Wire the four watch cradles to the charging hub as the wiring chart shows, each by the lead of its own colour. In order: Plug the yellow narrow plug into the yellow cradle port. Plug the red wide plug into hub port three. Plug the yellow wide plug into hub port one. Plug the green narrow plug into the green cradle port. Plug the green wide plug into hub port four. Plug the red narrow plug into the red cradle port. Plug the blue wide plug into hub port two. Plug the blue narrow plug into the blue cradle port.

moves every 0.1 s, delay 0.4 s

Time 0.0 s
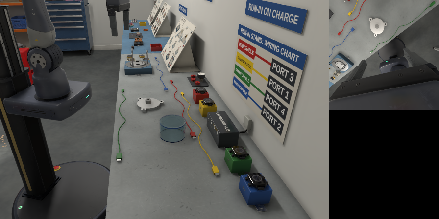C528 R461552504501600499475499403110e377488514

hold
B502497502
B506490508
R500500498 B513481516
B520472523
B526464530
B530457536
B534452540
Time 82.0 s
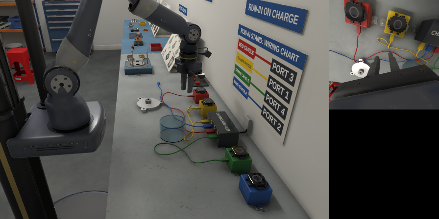C528 R526607490500600499563500423027e459501467

R481500549500484500500
R481500548500484500500
R481499549501483500500
R481499548501483500500
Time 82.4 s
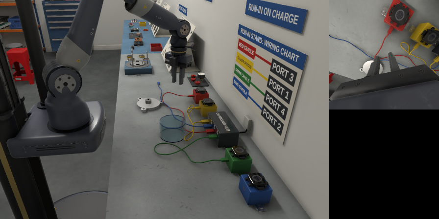C528 R518607511500600500581500441027e457502476

R481500548501484500500
R481502547501484501500
R482505547501483501500
R483512544500482500500
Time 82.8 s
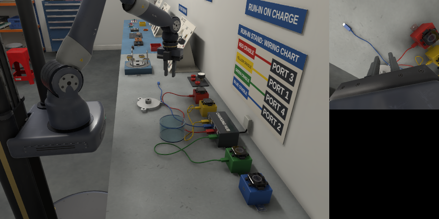C528 R509607533500600499593499463027e455505486

R485520538500483500500
R488524529501485500500
R492523518501489500500
R496515509501494500500
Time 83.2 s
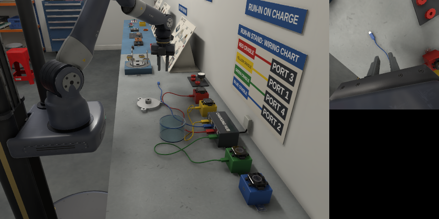C528 R501609557500600500600500491027e454512500

R498506503501497500500
hold
R500499498
hold
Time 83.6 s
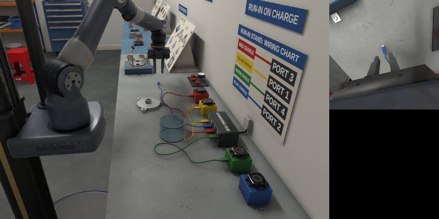C528 R496618568500600499600500509027e454518507

hold
R500509497500503500500
R501519494500505500500
R501522493500505500500
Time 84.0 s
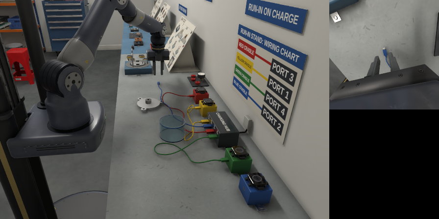C528 R496620569500600500599500512027e454519508

R500518495500504499500
R500516497500503499500
R500513498
R500507499
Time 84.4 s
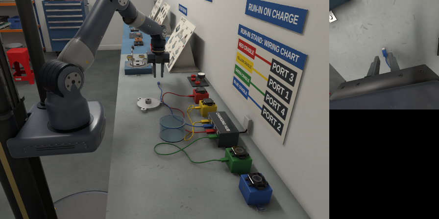C528 R497625568500600500600500507027e456521509

hold
R499499499
R499499499500500500473
hold
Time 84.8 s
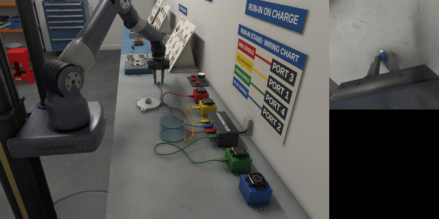C528 R497632567500600500600500504027e457524511

hold
hold
hold
hold
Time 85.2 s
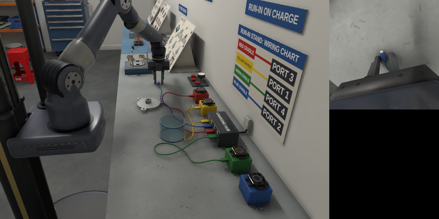C528 R497632567500600500600500504022e457524511

R500487498500501500500
R501474496500502500500
R504462489500505500500
R507457481500508500500
R510453475500509500500
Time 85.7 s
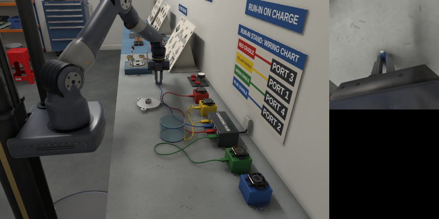C528 R497630567500600500600500503012e457523510

R510454472500510501500
R512458468500510501500
R513462464500510500500
R515468458499511500500
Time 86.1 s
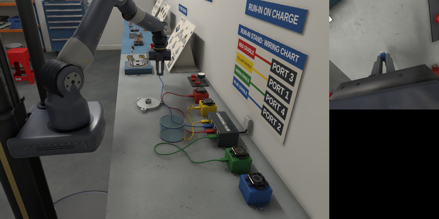C528 R499615561501600500600499495012e455516504

R515475454499511500500
R516484451500511500500
R516491449500511500500
R516495448499510500500
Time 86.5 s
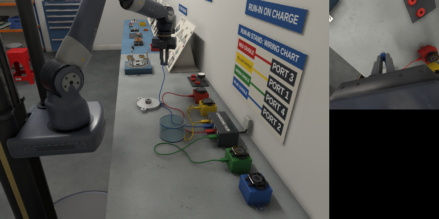C528 R505596544500600500597500477012e451504488

R516497448499510500500
R516498448500510500500
R516498448500509499500
R517497447499510499500
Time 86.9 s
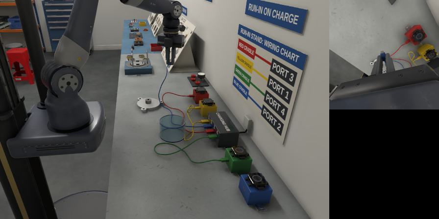C528 R513591523500600500592500462012e450499477

R516498448499510500500
R516498448500510500500
R515498448500510500500
R514499447499510500500
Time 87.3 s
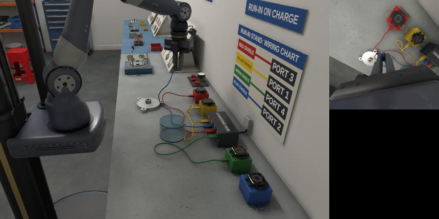C528 R519591503500600501587500450012e450497470

R513501447499510500500
R511502446499510500500
R509503446500510499500
R508504446500510499500
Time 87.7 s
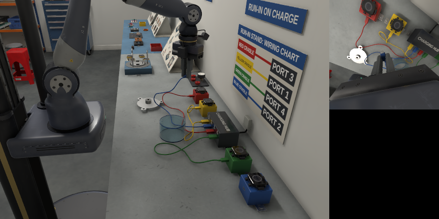C528 R527590477500600500577501436012e452496460

R506505446499510500500
R505506447499509500500
R505506447500509500500
R505506447500510500500
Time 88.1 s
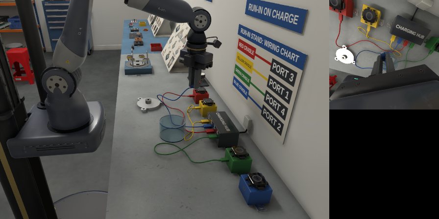C528 R531592454500600501566500425012e455497452

R505506446499510500500
R505506446499510500500
R505506446499510500500
R505507447499510500500
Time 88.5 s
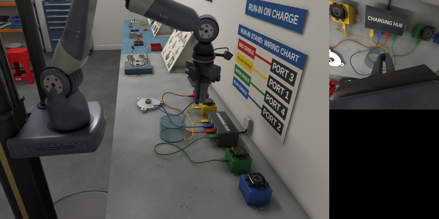C528 R533594434500600501557501418012e457499446

R506509448500510499500
R507513448500510499500
R508518450499510500500
R510524453499511500500
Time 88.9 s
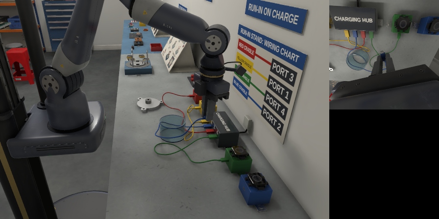C528 R536597410499600500543500410012e463503436

R511528456500511500500
R512531461500510499500
R512531466499509499500
R509525475499507500500
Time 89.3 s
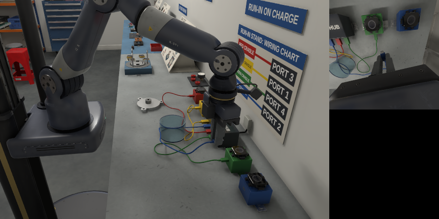C528 R540605385500600500527500404012e471514422

R506518483499504500500
R503508492499502499500
hold
hold
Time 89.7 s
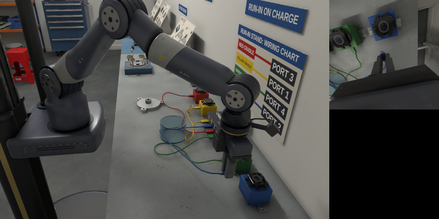C528 R545618371499600501514501401012e479527412

hold
hold
hold
R499499501
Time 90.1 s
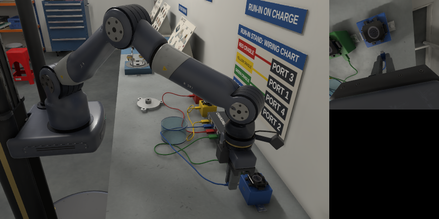C528 R546620368500600500512500401012e480530411

hold
R499499501
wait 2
R503506501
R506512501
R507514501
R506510501
R506505501
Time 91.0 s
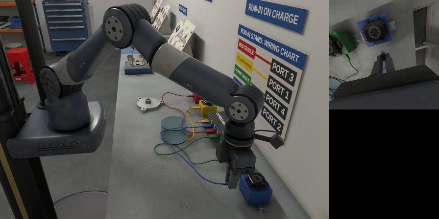C528 R546621369500600500512500401012e480530411

R507501501
R507499501
R508500501
R509500502
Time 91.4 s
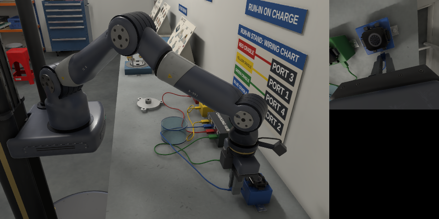C528 R549626369500600500512500401012e483534410

R511500502
hold
hold
R502500501
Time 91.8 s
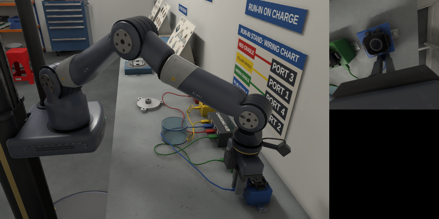C528 R551626369499600500512500401012e485537410

R498500500
hold
R498500501
hold
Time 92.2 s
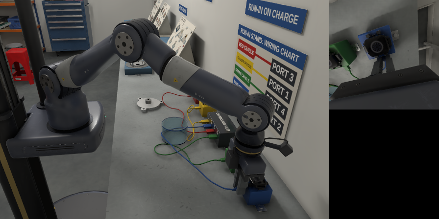C528 R552626369498600500512500401012e485538410

hold
R498500501500500501515
hold
hold
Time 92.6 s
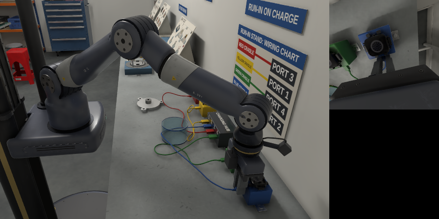C528 R552626369501600500512500401012e484536410

hold
R499493500
R498483500
R494471499500500499533
R487461499
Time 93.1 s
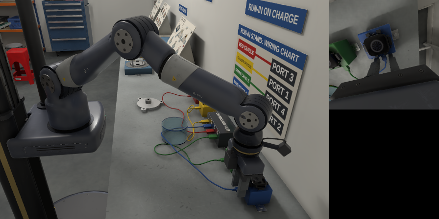C528 R551626369500600500512500401027e484536410

R479456498
R474457497
R471458497
R470457497
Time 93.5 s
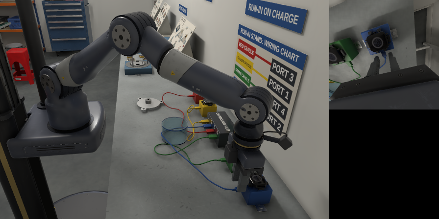C528 R550617369500600500512500401037e480529412

R470459497
R472462497
R477469498
R485478498
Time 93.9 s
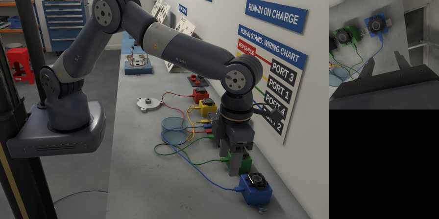C528 R540601368501600500512499401060e472519414

R491488499
hold
hold
hold
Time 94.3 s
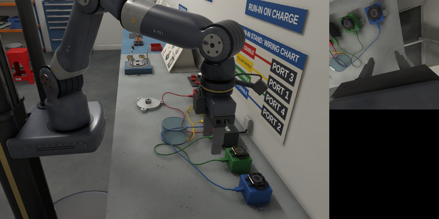C528 R528584367501600500512499401060e461509417

hold
R499499501
hold
hold
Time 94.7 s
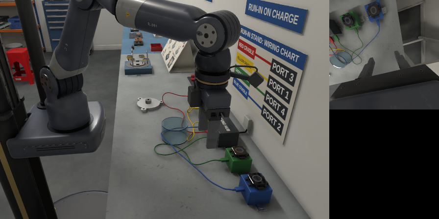C528 R526582366500600500511500401060e461508417

hold
hold
hold
hold
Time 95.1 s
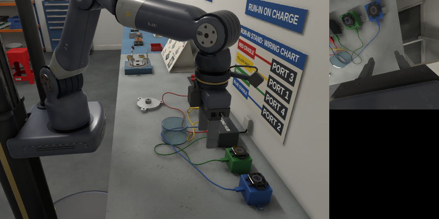C528 R526582366500600500511500401060e460508417

hold
hold
hold
hold
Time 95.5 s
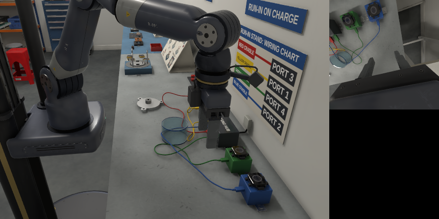C528 R526582366500600500511500401060e460508417

done
